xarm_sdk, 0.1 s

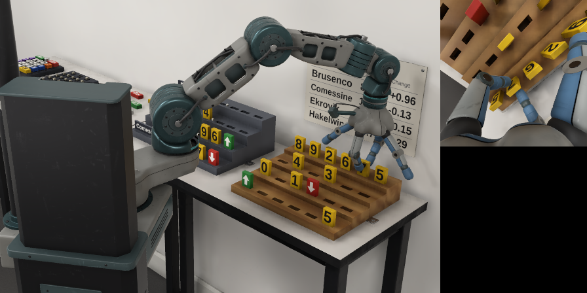R 375 -550 49, 3 5 -100, 82 -57 0, 21, tips 0 -20 157, 124 0 138, 0 20 158, -124 0 138. Base. Camera -1149 -449 764, 90 16 -41, 18 -98 1
arm.set_servo_cartesian([375.2, -549.6, 49.1, -179.9, -3.1, 55.0])
arm.set_gripper_position(113)
arm.move_thumb(0.0, -20.2, 157.2)
arm.move_index(123.9, 0.0, 137.8)
arm.move_middle(0.0, 20.2, 157.5)
arm.move_ring(-123.9, 0.0, 137.7)
base.move(0.0, 0.0, 0.0)

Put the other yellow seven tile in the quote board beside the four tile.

arm.set_servo_cartesian([374.2, -549.8, 47.0, -180.0, -3.0, 54.9])
arm.set_gripper_position(115)
arm.move_thumb(0.0, -20.2, 157.3)
arm.move_index(123.9, 0.0, 137.7)
arm.move_middle(0.0, 20.6, 158.0)
